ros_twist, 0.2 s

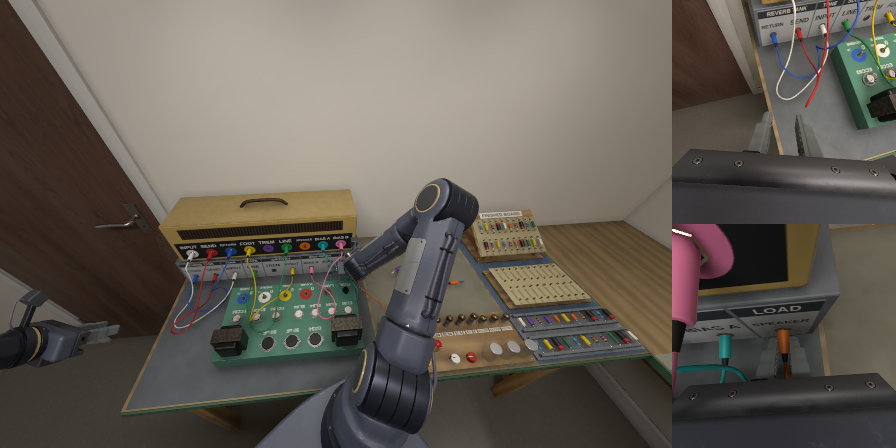R 424 -448 48, 49 -33 -81, -57 -82 0, 13. L 586 221 205, 36 -49 -80, -81 -59 0, 28. Base. Head -40 41. Camera 34 -52 760, 58 -49 -65, -64 -77 0

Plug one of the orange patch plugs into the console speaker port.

right_twist: {linear: {x: 0.000, y: 0.000, z: 0.000}, angular: {x: 0.00, y: 0.00, z: 0.00}}
right_gripper: {position: 0.000}
left_twist: {linear: {x: 0.000, y: 0.000, z: 0.000}, angular: {x: 0.00, y: 0.00, z: 0.00}}
left_gripper: {position: 0.028}
cmd_vel: {linear: {x: 0.000, y: 0.000}, angular: {z: 0.00}}
head: {pan: 0.00, tilt: 0.00}
